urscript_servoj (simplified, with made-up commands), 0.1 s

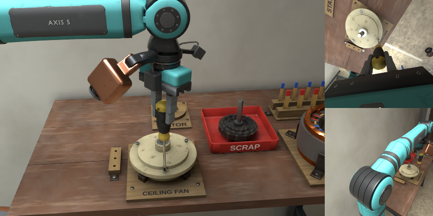R joints -19 3 87 -3 93 137, 650 194 231, -3 -6 -100, 89 -46 0, 31. Camera 841 -394 639, -26 80 -53, 95 30 -3
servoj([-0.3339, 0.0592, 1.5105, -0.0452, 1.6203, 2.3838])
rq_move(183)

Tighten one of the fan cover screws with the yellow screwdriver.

servoj([-0.3359, 0.0583, 1.5064, -0.0511, 1.6212, 2.2708])
rq_move(205)
